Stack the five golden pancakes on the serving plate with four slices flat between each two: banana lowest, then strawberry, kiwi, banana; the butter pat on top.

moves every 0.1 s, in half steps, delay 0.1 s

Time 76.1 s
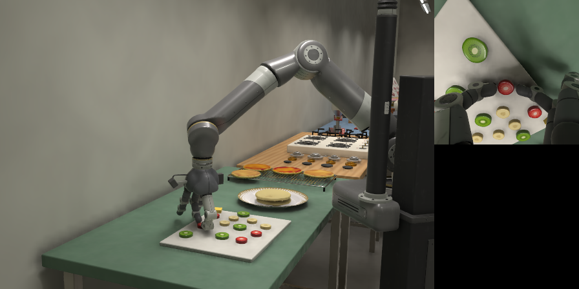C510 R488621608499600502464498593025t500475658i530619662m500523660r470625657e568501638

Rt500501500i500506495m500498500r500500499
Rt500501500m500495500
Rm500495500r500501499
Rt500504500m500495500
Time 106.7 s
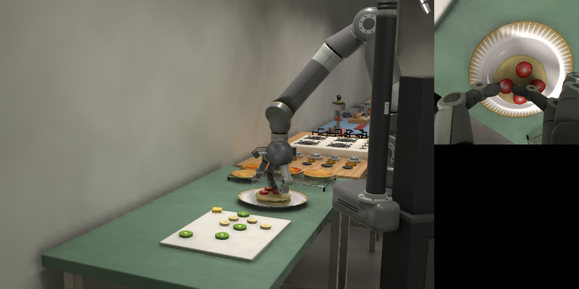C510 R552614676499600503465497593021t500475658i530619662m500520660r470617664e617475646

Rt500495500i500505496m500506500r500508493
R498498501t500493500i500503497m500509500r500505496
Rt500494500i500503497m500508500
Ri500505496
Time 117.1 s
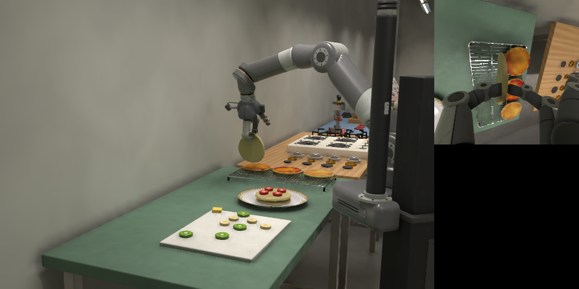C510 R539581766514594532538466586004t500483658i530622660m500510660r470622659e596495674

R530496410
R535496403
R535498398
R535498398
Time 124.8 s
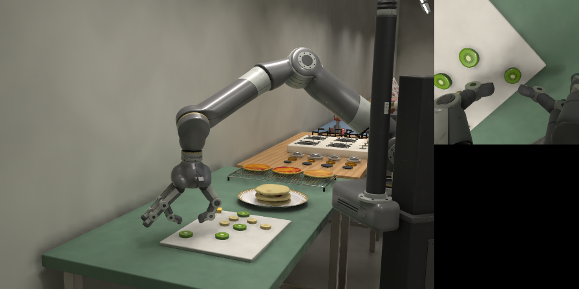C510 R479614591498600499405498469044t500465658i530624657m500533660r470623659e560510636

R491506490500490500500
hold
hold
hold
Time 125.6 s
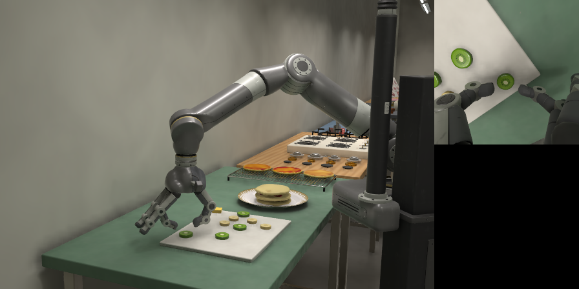C510 R478618589499600500407499463044t500465658i530624657m500533660r470623659e558512635

R502524499
R501514502
R501508502
R500504500
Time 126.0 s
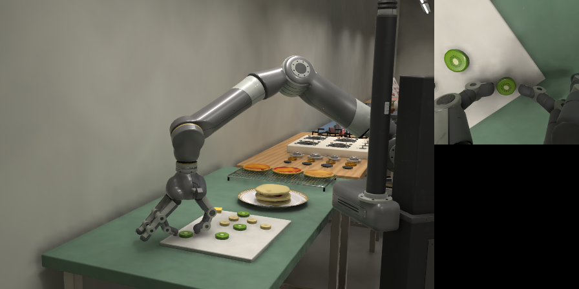C510 R478621589499600500407498463044t500465658i530624657m500533660r470623659e557513635

hold
Rt500502500m500495500r500502498
Rt500510500m500489500
Rt500507500m500493500
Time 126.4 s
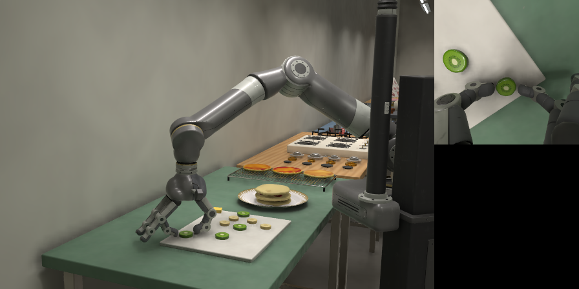C510 R478621589498600500407498463038t500467658i530624657m500528660r470622660e557513635

Rm500495500
Rt500503500m500496500
hold
Rt500504499m500497499
Rt500505499
Rt500501499i500498502m500497499r500502498
Ri500496503r500501499
Ri500495504r500500499
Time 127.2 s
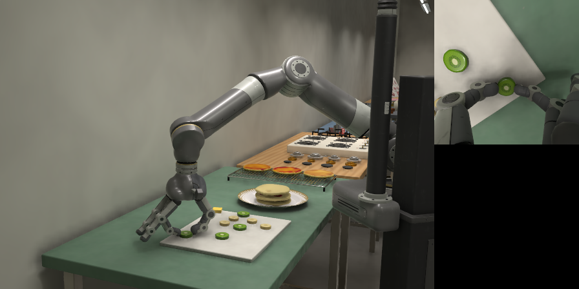C510 R478621589498600500407498463028t500473659i530624658m500524661r470621660e557513635

Ri500496503r500501499
Ri500498502
Ri500498502
Rr500503497
R500498500
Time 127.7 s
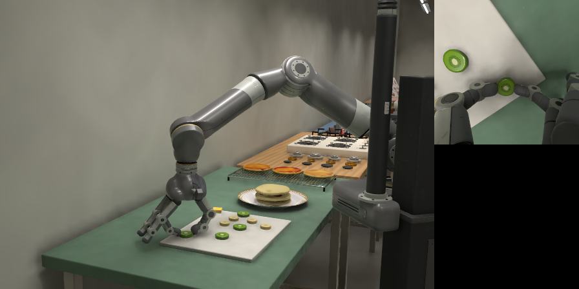C510 R478621589499600500407498463029t500472658i530618662m500524661r470617663e557513635

R500496500
R502494499i500501499
R502492499m500497499
R501490502r500506495
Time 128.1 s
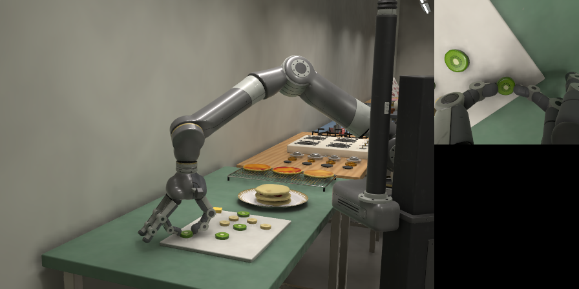C510 R478620589499600500407498463028t500472658i530619662m500523661r470616665e558512635

R501482502
R504474507
R520466527e524474526
R537464550
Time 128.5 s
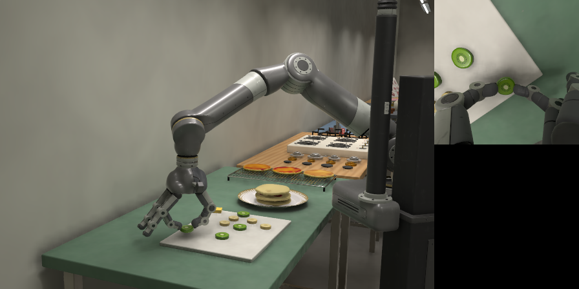C510 R481614593498600500407498463028t500472658i530619661m500523661r470619662e560509638

R548472572
R556484580
R559490583500502500500
R560490585
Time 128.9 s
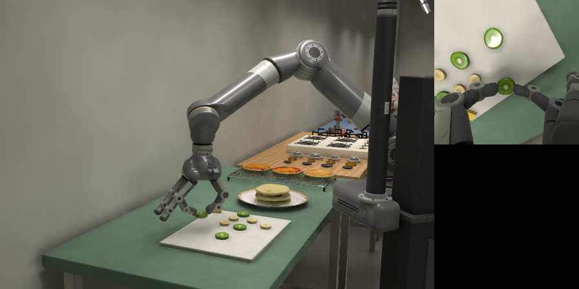C510 R493610611497600500407497464028t500472658i530619661m500523661r470619662e573498648

R560490585
R559492583499500498500
R559492583
R560492585
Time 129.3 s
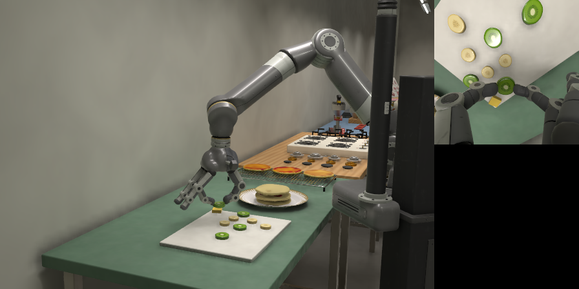C510 R504608628497600499407497464028t500472658i530619661m500523661r470619662e587490655

R560492585
R560492585
R559490583500502500500
R559490583e560482514
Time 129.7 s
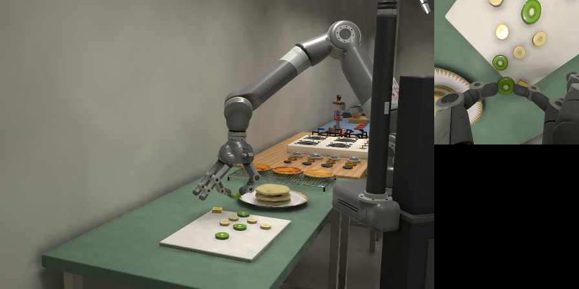C510 R519606649497600499407496464028t500472658i530619661m500523661r470619662e602483659

R560492585e556486513
R558492585e551486504
R559492583
R559492581
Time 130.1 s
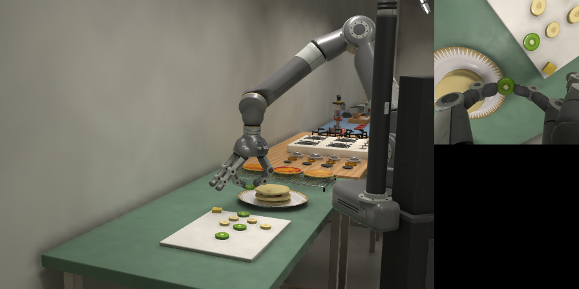C510 R532604668497600499407496464028t500472658i530619661m500523661r470619662e614480660

R554496578
R546502568
R532516545
R514528521500500500500
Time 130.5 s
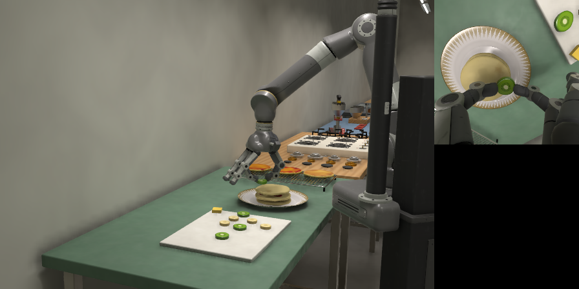C510 R540606681497600499407496464027t500472658i530619661m500523661r470619662e620479662

R504528505
R500520500i500501500r500504497
Rt500499499i500502499m500501499r500504496
Rt500496499i500503497m500506499r500504496
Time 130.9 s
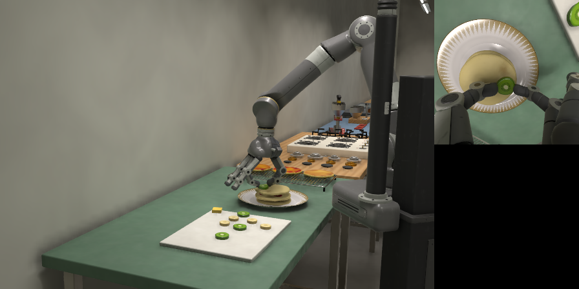C510 R540610681497600499407496464028t500472658i530621660m500523661r470621660e619481664

R500498500t500493500i500504497m500510500r500503497
Rt500494500i500504496m500509500
Ri500505496
Ri500505496
